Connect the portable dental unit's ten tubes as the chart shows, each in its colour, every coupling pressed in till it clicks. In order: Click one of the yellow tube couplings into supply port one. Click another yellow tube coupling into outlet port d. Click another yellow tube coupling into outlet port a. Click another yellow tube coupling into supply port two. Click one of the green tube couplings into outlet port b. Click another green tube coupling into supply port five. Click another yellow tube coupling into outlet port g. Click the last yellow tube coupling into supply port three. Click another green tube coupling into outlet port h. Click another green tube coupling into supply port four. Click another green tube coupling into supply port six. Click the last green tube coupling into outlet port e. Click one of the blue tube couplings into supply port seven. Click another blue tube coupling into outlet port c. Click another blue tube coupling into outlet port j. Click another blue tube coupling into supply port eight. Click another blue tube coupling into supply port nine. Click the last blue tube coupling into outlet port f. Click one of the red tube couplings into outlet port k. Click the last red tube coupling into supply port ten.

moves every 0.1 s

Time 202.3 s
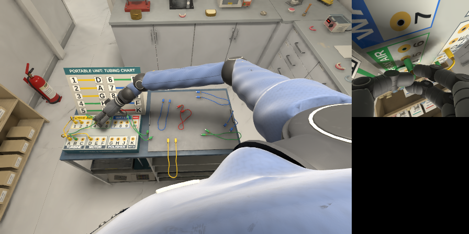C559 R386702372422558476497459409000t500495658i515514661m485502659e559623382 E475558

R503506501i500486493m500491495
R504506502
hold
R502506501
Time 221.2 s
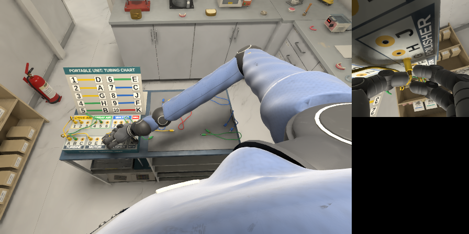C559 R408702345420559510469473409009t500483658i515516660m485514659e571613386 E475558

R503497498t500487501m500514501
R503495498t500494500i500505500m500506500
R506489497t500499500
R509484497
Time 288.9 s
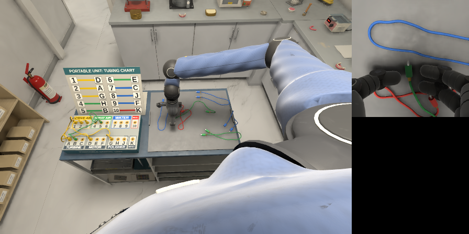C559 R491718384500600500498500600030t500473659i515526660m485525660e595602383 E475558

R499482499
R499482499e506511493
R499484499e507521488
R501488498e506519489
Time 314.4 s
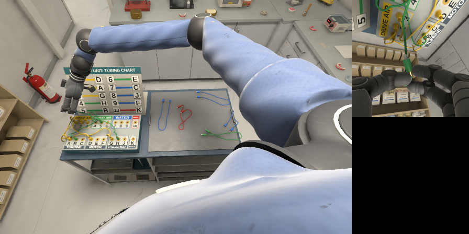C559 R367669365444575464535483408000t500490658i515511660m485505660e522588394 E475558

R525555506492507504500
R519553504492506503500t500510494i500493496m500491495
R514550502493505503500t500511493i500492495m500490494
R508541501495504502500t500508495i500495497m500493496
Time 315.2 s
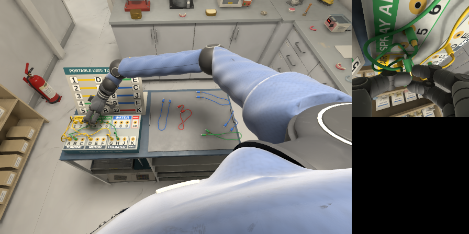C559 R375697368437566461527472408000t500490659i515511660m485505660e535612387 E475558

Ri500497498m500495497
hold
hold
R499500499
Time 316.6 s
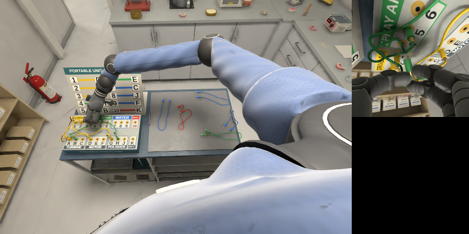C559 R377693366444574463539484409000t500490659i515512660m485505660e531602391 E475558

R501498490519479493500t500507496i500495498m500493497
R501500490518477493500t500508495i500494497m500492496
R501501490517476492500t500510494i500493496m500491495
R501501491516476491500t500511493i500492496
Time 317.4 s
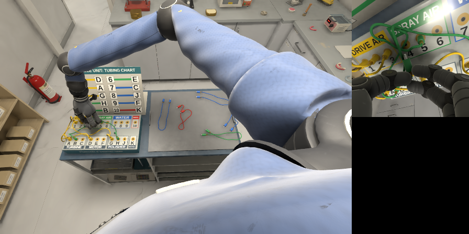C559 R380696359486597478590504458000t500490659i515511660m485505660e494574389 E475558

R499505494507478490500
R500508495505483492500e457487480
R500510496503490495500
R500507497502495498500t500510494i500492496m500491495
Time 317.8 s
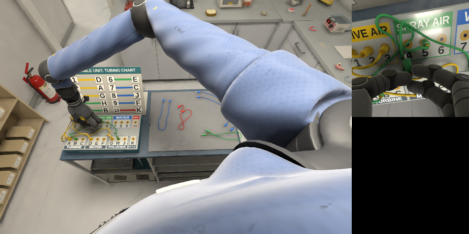C559 R381701358501599484598496482000t500490659i515511660m485505660e478568382 E475558

Rt500509494i500493496
Rt500506496i500496498m500494497
Rt500505497m500495497
R499500499
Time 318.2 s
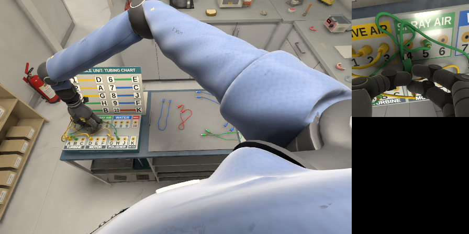C559 R381701358502599484598496483000t500490659i515511660m485505660e477568381 E475558

R500505499
R500511499
R500511499
R500508498
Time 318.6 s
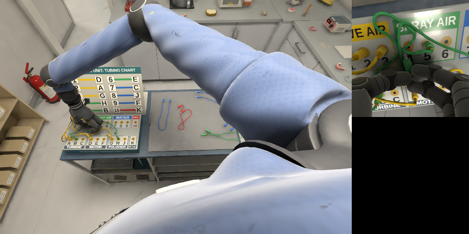C559 R381705358502599484598495483000t500490659i515511660m485505660e476571381 E475558

R500504498
R499502500
R496500505
R493500509
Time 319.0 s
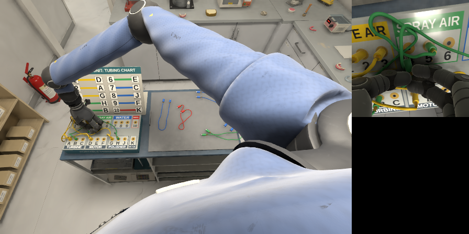C559 R380707359502599484599496483000t500490659i515511660m485505660e475572380 E475558

R492500512t500507496m500494497
R493499510t500506496
R497498505
R502498498t500507496
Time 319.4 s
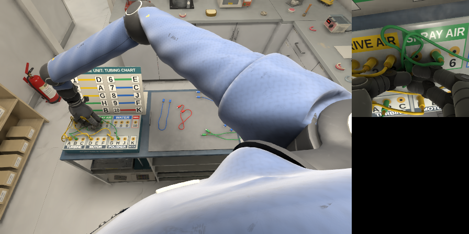C559 R378706363502599484598496483000t500490659i515512660m485505660e474572379 E475558

R504494493
R504490493
R502492495t500508495i500494497m500493496
Rt500507496i500495497m500494497
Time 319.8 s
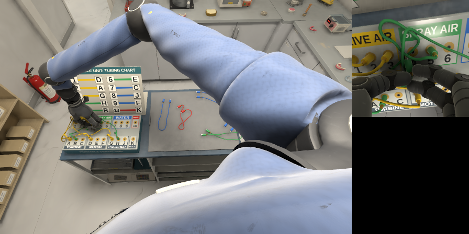C559 R379704361502599485598496483000t500490659i515512660m485505660e475570380 E475558

R500499498500500499500t500506497i500496498
hold
R500498499
R500491499499502501500m500495497
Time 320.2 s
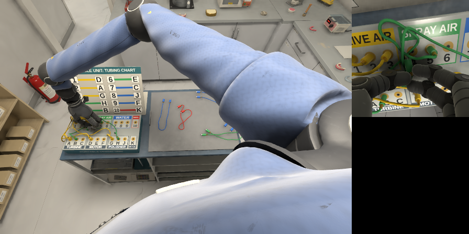C559 R379704361502599485598495483000t500490659i515512660m485505660e475570380 E475558

R501484498499506502500
R502485499497513505500
R501489500494519508500
R502492503492524509500t500506496m500494497
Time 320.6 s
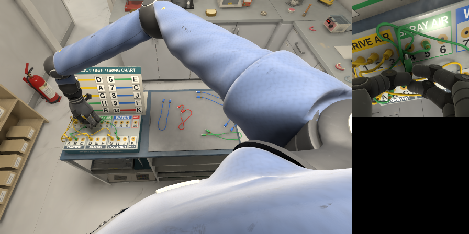C559 R379698361492598480594501465000t500490659i515512660m485505660e487571386 E475558

R501492504490526510500t500507495i500494497m500493496
R500493505488526510500t500509495m500492496
R499493505487525509500t500510494i500492496m500491495
R498494505486524508500t500511493i500492495
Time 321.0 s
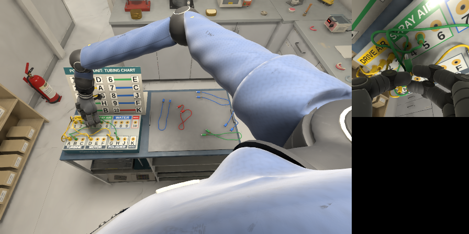C559 R379695363470591472573503432000t500490659i515512660m485505660e508583392 E475558

R498495506484524508500t500512492i500490495m500489494
R498498507482524508500
R497500507482522508500
R496502505482520507500e533536491
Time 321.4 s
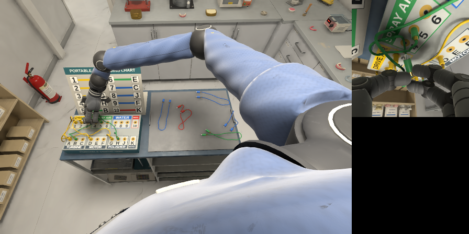C559 R377693366450579465545489411000t500490659i515511660m485504660e526599392 E475558

R496505503482518506500
R495509501487513505500
R495512500492508503500
R496507499t500511493i500492495m500490494
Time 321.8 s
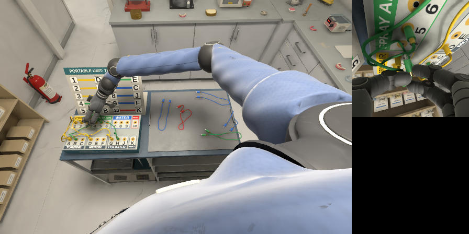C559 R375697367438568461528473408000t500490659i515511660m485504660e534611387 E475558

R498501498499501501500t500510494i500493496m500491495
R500499499t500506496i500496497m500494497
hold
hold
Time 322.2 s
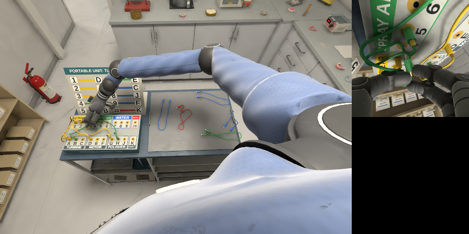C559 R374698367437567461527472408000t500490659i515512660m485504660e534612387 E475558

hold
hold
R503492500499502498500
R506486502498504495500
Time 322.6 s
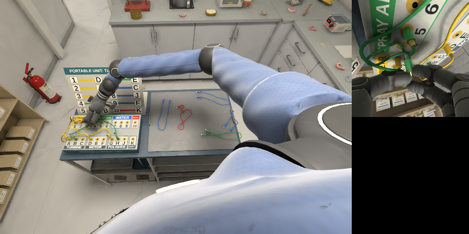C559 R375697367437567461525471408000t500490659i515512660m485504660e535612387 E475558

R505487503496510490500t500507496
R503492503495516485500
R501496505494519482500t500508495i500494497m500493496
R501497506494522481500t500509494i500493496m500492495
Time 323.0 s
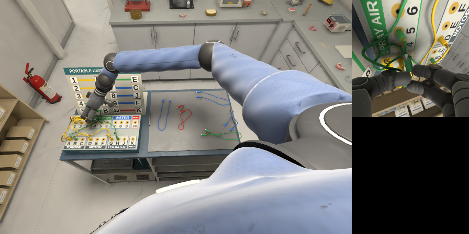C559 R377693370444577469498461408000t500490659i515512660m485504661e532608388 E475558

R501499506495524481500t500510494i500492496m500491495
R501499506496524481500t500511493i500491495m500490494
R501500506497525482500t500512492i500490495m500489494e471490500
R500501507499526484500e471490499
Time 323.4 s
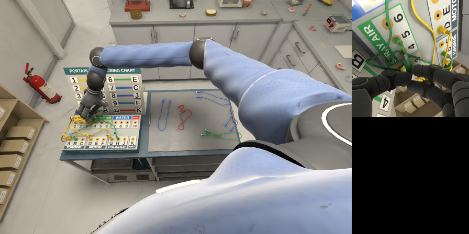C559 R378693374457588481455461420000t500490659i515512660m485504660e523605388 E475558

R500502506500527485500
R500501506500528485500
R500502506501528486500
R500502505503528487500e464486495
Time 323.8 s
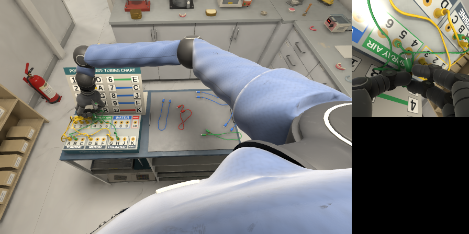C559 R379695378472596496419474447000t500490659i515511660m485504661e511603386 E475558

R500504504504528488500e461470499
R499504505505529490500e458460500
R500504505505527491500e459462497
R501504504506524493500e461469493
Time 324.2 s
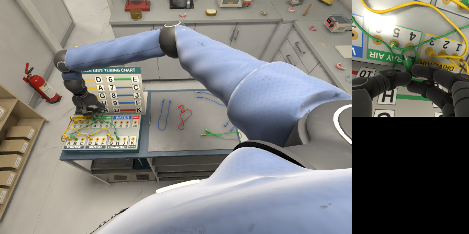C559 R380697381488599510402489485000t500490659i515511660m485504661e495588386 E475558

R501507503505518495500e469478492
R500509501503511497500e478487493
R500506500502505498500e487494495
R500501500501502499500t500511493i500492495m500490494e494498497
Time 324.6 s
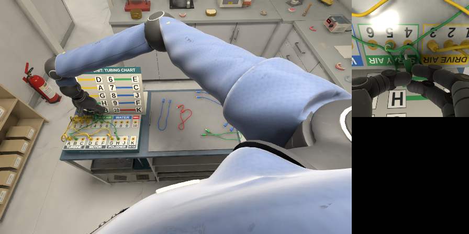C559 R381701382495598517400494504000t500490659i515511660m485504661e486581384 E475558

Rt500510494i500493496m500491495
Rt500507496i500496497m500494497
Rt500506496
R500504497
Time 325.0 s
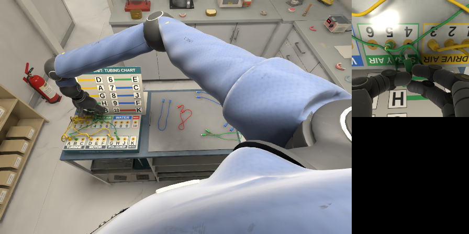C559 R380701382495598517400495505000t500490659i515512660m485504661e485581383 E475558

R501509496
R501510497
R500507499
R500504499
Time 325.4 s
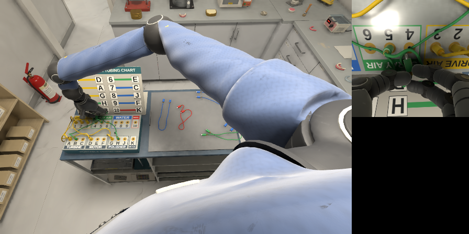C559 R381706382496598517400495505000t500490659i515512660m485504661e485584382 E475558

R501501497
R503500492
R506500487
R507500485
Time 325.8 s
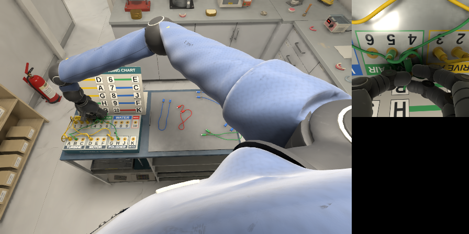C559 R383706379496598517400495505000t500490659i515512660m485504661e487585383 E475558

R507499486t500507496i500495498
R503499494t500508495i500494497m500493496
R498498502500500500500t500509494m500492495
R495493506t500508495m500493496
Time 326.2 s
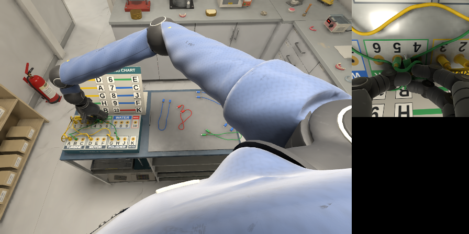C559 R384706377495598517400494505000t500490659i515511660m485504660e487585383 E475558

R496490505t500506496i500496498m500495497
R498493502
hold
R500498499
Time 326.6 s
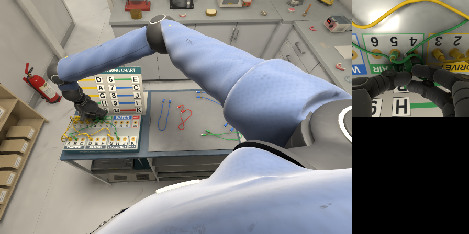C559 R383704378495598517400494505000t500490659i515511660m485504660e487584384 E475558

hold
hold
hold
R499491499499497500500
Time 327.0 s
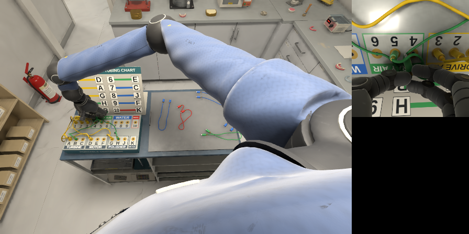C559 R383702378495598517400494503000t500490659i515511660m485504660e488583384 E475558

R498484499498494501500
R498485499497487504500t500507496i500495498m500494497e514489510
R499490497495479506500t500506496i500496498m500495497
R499491495494474507500t500508495i500495497m500494496
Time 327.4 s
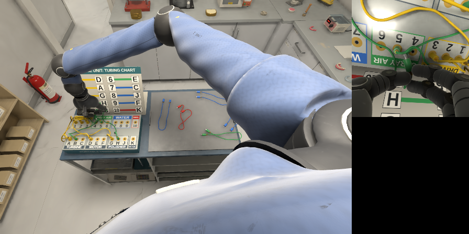C559 R382697378486599509403488480000t500490659i515511660m485504660e494579388 E475558

R498492494495471508500t500509495i500494497m500493496
R497493494496471510500t500510494i500493496m500492496
R497494493497471512500t500511493i500492496m500491495e531499511
R498495492498472513500t500512492i500491495m500490494
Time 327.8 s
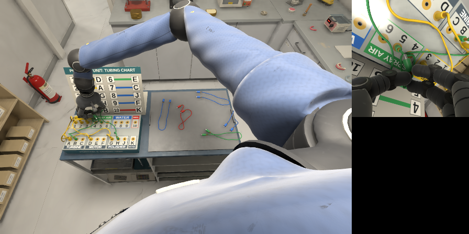C559 R380695375471595495423474442000t500490659i515511660m485504660e506578393 E475558

R498495492499472513500
R498496492500472514500
R497496492500473516500
R497497492501474517500e524506504
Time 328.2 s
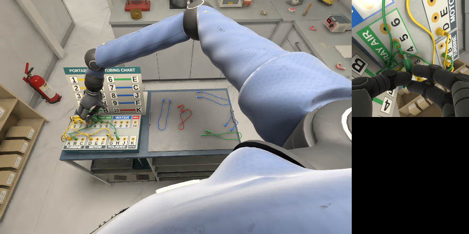C559 R379693372456588480460461417000t500490659i515511660m485504660e517579396 E475558

R496498492503475518500
R495499492504475519500
R496502492505476520500
R496504494506479519500
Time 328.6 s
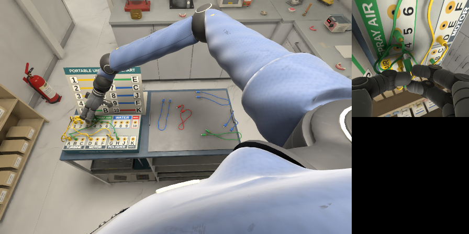C559 R377694368444576467505463407000t500490659i515511660m485504660e525582397 E475558

R496506495506482518500
R495508496504487514500
R495510497502492509500e498513496
R496506498501496505500t500511493e497506498
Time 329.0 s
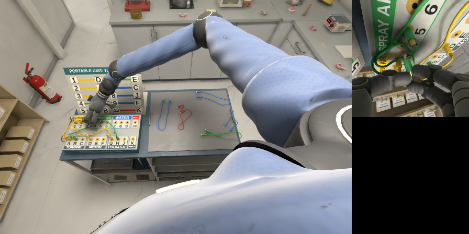C559 R375697367437567460527471408000t500490659i515511660m485504660e527587395 E475558

R498501498t500507495i500494497m500494496
Rt500506496i500496498m500495497
hold
R500500499
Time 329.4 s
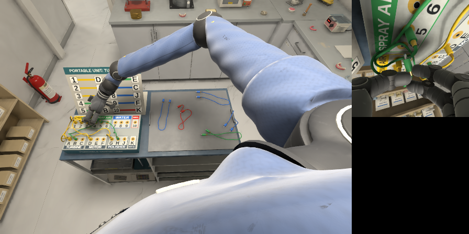C559 R375697367437567460527471408000t500490659i515511660m485504660e527587396 E475558

R500500500
R500502501
R499506501
R499508499
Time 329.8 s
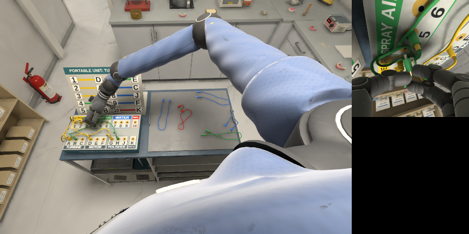C559 R374699368437566460527471408000t500490659i515511660m485504660e527588395 E475558

R501506498
R502503497
hold
R501501497
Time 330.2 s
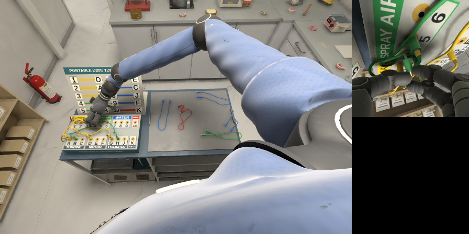C559 R375701368437567460527472408000t500490659i515511660m485504660e527589395 E475558

R500503498
R500505498
R501504499t500507496m500494497
R502503500t500508495i500494497m500493496
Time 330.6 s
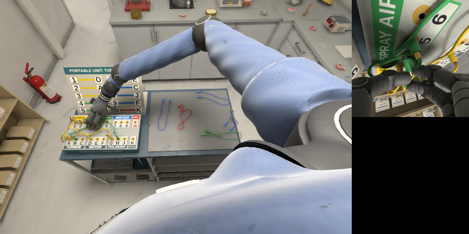C559 R375702368437566460528472408000t500490659i515512660m485504660e527590395 E475558

R504502501t500509494i500493496m500492495
R507501502t500510494i500492496m500491495
R509500503t500511492i500491495m500490494
R510500504t500512492i500490495m500489494
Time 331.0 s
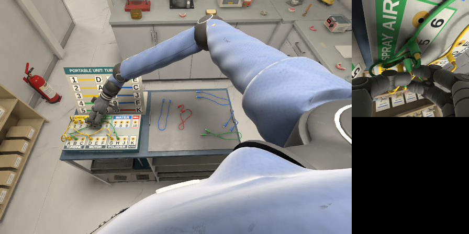C559 R377701369436566460528472408000t500490659i515512660m485504660e529589395 E475558

R510500504
R510501504
Ri500490494
R505503502
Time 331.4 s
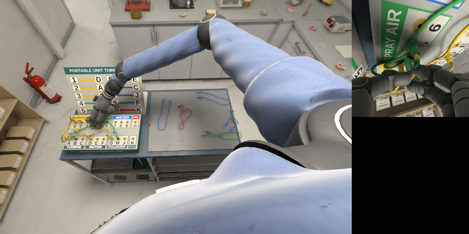C559 R379700370436566460528471408000t500491659i515512661m485504660e531589396 E475558

hold
hold
R504505501
R505507502
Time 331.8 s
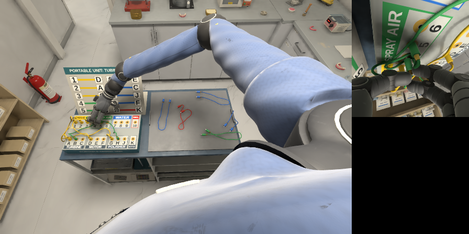C559 R379700370436566460528471408000t500491659i515512661m485504660e531589396 E475558

R505509502
R504510501
R503510500
R503511499
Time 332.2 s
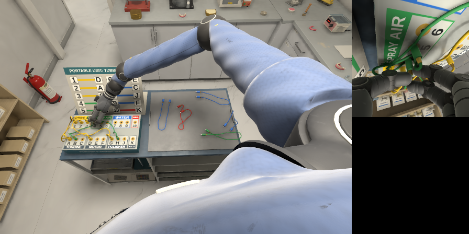C559 R379701371436566460528471408000t500491658i515513661m485504660e531590396 E475558

hold
hold
R503510499
hold
hold
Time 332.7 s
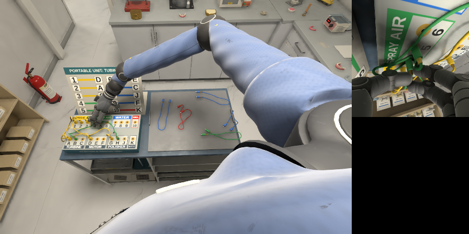C559 R379701371436566460528471408000t500491658i515513661m485505659e531590396 E475558

R503508499
R503506499
R503503499
R503500499
R502497499
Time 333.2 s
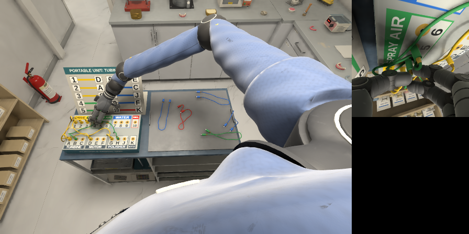C559 R380701371436566460527471408000t500491658i515512661m485505660e532589396 E475558

R502494499
R500491498
R498488498t500512492
R496488497e493490502
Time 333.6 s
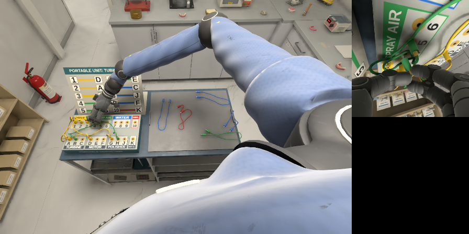C559 R379697370436566460527471408000t500491659i515510659m485504661e532588396 E475558

R494489495t500509494i500494497m500491495e493492501
R495494496t500506496i500497499m500494497
hold
Rt500504498i500499500m500496498
